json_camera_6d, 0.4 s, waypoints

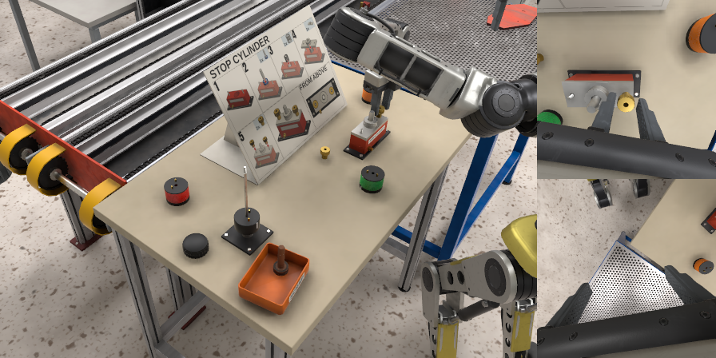R 609 -380 1294, 0 73 68, -99 11 -13, 110. L 292 -187 1385, 0 73 68, 78 -43 46, 32. Base. Camera 1699, 0 -73 -68
{"right": {"position": [0.609, -0.380, 1.294], "rotation": [0.169, 0.674, -0.719, -0.986, 0.114, -0.125], "gripper": 0.110}, "left": {"position": [0.292, -0.187, 1.385], "rotation": [-0.627, -0.534, 0.566, 0.779, -0.426, 0.461], "gripper": 0.032}, "base": [0.000, 0.000, 0.000]}

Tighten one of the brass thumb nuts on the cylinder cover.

{"right": {"position": [0.609, -0.380, 1.294], "rotation": [0.169, 0.674, -0.719, -0.986, 0.114, -0.125], "gripper": 0.110}, "left": {"position": [0.292, -0.188, 1.385], "rotation": [-1.000, 0.002, -0.006, -0.006, -0.682, 0.731], "gripper": 0.032}, "base": [0.000, 0.000, 0.000]}
